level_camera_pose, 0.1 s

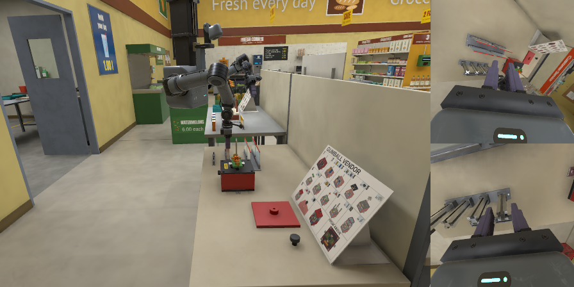R 66 512 1484, 0 100 0, 0 0 -100, 39. L 260 215 1700, 15 82 -55, 22 -57 -79, 20. Base. Camera 631, -1 32 95, 100 3 0
R517628621500600500500500400039 L565554675515582445522443421020 B500500500

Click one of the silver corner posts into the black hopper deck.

R517628621500600500500500400000
